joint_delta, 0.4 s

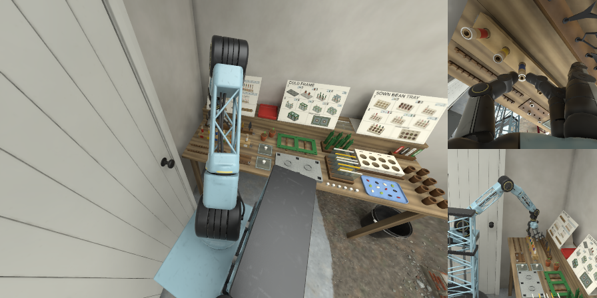R joints 69 43 12 94 -11 44 77, 421 -617 126, 1 0 -100, -62 -78 -1, 13, tips 0 -20 175, 30 103 174, 0 16 178, -30 99 175. Torso joints 564. Base. Head -63 49. Camera -25 133 873, 30 -59 -75, -89 -45 0

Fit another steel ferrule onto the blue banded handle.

R500500500501500499500499i500501500m500500500r500500500 B500500500 E500500
